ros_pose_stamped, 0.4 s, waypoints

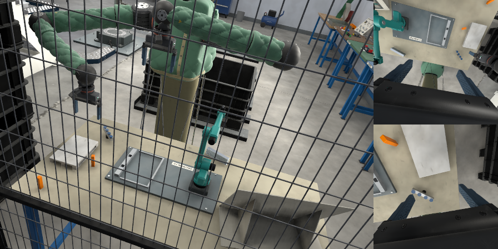R 653 -252 162, -1 0 -100, 3 -100 0, 110. L 638 68 492, 0 0 -100, 0 -100 0, 110. Base. Camera 1680 408 929, -83 -14 -54, -27 95 17
right_pose: {position: {x: 0.6533, y: -0.2521, z: 0.1621}, orientation: {x: -1.000, y: -0.014, z: 0.003, w: 0.001}}
right_gripper: {position: 0.1100}
left_pose: {position: {x: 0.6384, y: 0.0682, z: 0.4917}, orientation: {x: -1.000, y: 0.000, z: 0.001, w: 0.001}}
left_gripper: {position: 0.1100}
base: {forward: 0.0000, left: 0.0000, turn_left: 0.000}

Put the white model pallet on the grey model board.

right_pose: {position: {x: 0.6534, y: -0.2522, z: 0.1620}, orientation: {x: -1.000, y: -0.014, z: 0.003, w: 0.001}}
left_pose: {position: {x: 0.7098, y: 0.0118, z: 0.3876}, orientation: {x: -0.998, y: 0.000, z: 0.060, w: -0.020}}
base: {forward: 0.0001, left: 0.0001, turn_left: 0.000}
